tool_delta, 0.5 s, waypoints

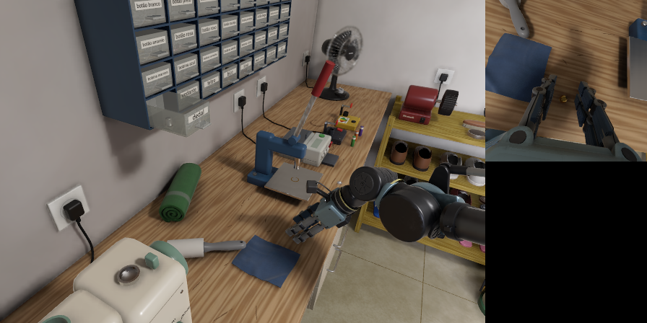R 169 600 603, -50 82 28, 49 0 87, 44. Camera 646, 1 54 84, 100 -2 0

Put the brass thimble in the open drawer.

R494500507500500500500
